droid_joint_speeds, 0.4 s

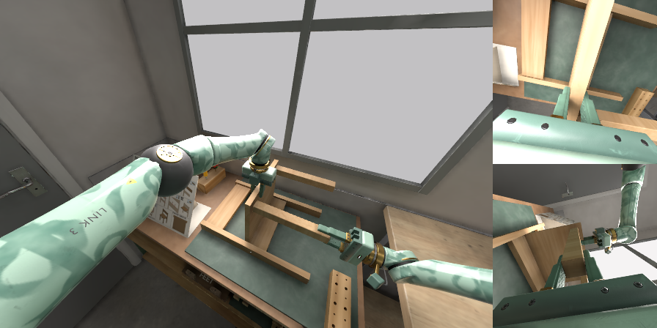R joints 62 64 -111 95 21 58 93, 417 -207 260, 41 91 1, -3 0 100, 32. L joints 93 -10 -117 37 -94 89 -6, 561 -11 275, 0 1 -100, -41 -91 0, 20. Torso joints 451. Base. Head 3 36. Camera 121 5 733, 80 5 -59, 6 -100 0

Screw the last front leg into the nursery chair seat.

[0.25, -0.07, -0.36, -0.01, 0.17, 0.13, 1.67, 0.46, 0.00, 0.00, 0.00, -0.01, 0.00, 0.00, 0.00, 1.00, 0.001, 0.000, 0.000, 0.000, 0.00, 0.00]
